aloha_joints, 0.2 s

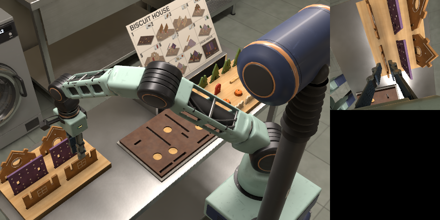R joints -46 49 -28 76 25 61 104, 553 288 127, 0 0 -100, 100 0 0, 26. Torso joints 412. Base. Camera -289 714 1196, 51 -50 -70, -71 -71 0
[-0.800, 0.854, -0.497, 1.333, 0.431, 1.058, 1.807, 0.19, 0.412, 0.000, 0.000, 0.000]

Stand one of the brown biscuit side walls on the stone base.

[-0.798, 0.867, -0.490, 1.347, 0.437, 1.032, 1.801, 0.19, 0.412, 0.000, 0.000, 0.000]
